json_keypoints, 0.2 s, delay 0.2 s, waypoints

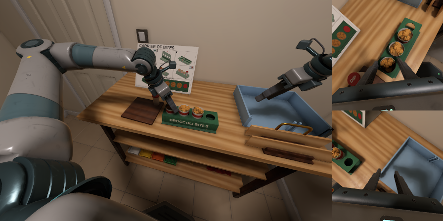R 684 -190 158, 33 27 -90, 64 -77 0, 50. L 539 194 86, 33 -28 -90, -65 -76 0, 71. Camera 131 35 458, 66 31 -68, 42 -91 0
{"right": {"points": [644.3, -222.9, 266.2, 661.2, -163.4, 157.6, 705.9, -217.1, 157.6]}, "left": {"points": [499.5, 227.7, 193.6, 509.9, 159.1, 85.7, 568.8, 228.3, 85.7]}}

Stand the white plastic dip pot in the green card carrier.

{"right": {"points": [644.2, -222.4, 266.3, 661.2, -163.0, 157.7, 705.8, -216.7, 157.8]}, "left": {"points": [535.7, 311.9, 243.6, 555.3, 244.4, 136.2, 605.9, 319.9, 136.4]}}
